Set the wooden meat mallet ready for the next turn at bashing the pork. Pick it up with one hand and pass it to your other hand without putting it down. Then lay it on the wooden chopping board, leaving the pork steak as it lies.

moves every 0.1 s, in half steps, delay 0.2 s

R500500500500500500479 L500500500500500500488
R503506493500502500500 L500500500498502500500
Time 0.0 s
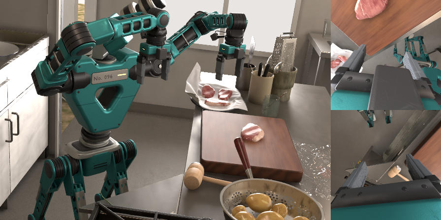C522 R500642660500600500578500562094e443598615 L573648709500600500422500438094e548612775

R510514486502506498500 L500502498496504501500
R519530470505514495500 L499502494494508499500
R529544455507522493500 L499502492491512497500
R537556443509526492500 L498502490488516498500
R541558440511530492500 L500504490486516500500
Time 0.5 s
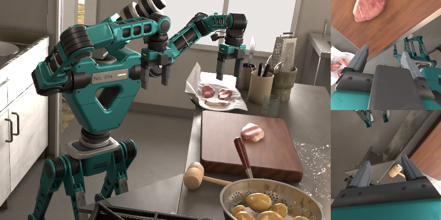C522 R504648653503600503584496554073e442602610 L572649708501600495418498443082e548615777

R540560438511530490500e491534469 L500504490486516500500
R540560438509530490500e491532473 L498504488486518498500
R540560439509530490500e498536474 L496502488488518498500
R542560438509528490500e498538474 L498502490488516498500
R542560436509528490500 L498504490486516498500
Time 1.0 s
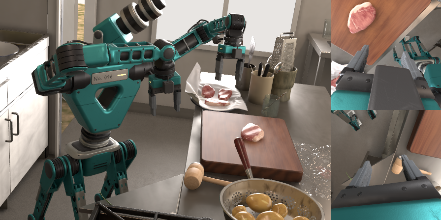C522 R516664637513599510595484527073e441613602 L572650705500598482410492458082e551624779

R540560437509530490500 L498504490486518498500
R540560438509530492500 L498504490486518498500e509534503
R540560437509530492500 L496504490488518498500e503524506
R540558439509528490500 L496502490488516500500e499516506
R539556441509528490500 L498502490488516500500e493506509
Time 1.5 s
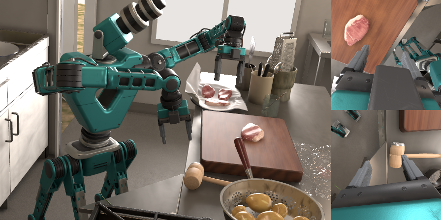C522 R528683617525596514597475495073e442624596 L571650702497595468404489476082e554634781

R531546452507522493500 L499502492490512500500e493506509
R521530468505516495500 L497500496492508499500e495506507
R511516482501508496500 L498500498
R505506493 L500500500
L500500500500500500500
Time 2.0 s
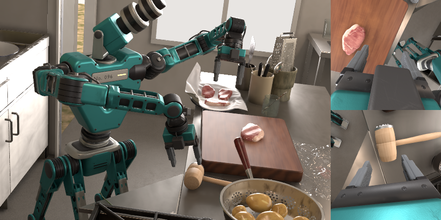C522 R534692608532594514593471479073e444632595 L571651700494592461402487485082e553635782

hold
hold
R504506501
R509520503
R515538504
R521552505
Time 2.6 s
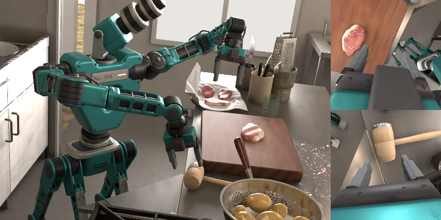C522 R536695608532594514593471480073e444634595 L571651700494592461402487485082e553635782

R521556505
R517548505
R511534504
R507522503
R505514503
